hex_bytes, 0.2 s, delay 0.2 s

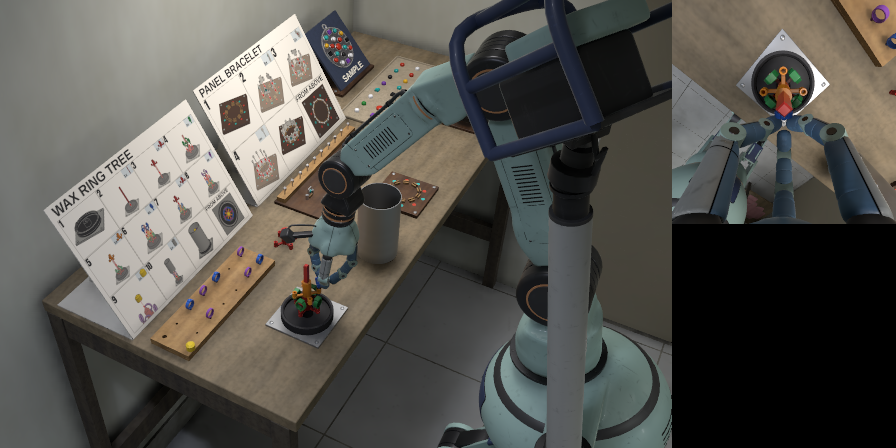R -8 1087 1108, -13 99 -3, 25 6 97, 8, tips 0 -12 146, 10 6 146, -10 6 146. Base. Camera 1186, 1 65 76, 100 -1 0

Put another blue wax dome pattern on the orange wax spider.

7D389177D8027DF7A9E4F8007CB7FE82A81C7FF7D181E800800800800
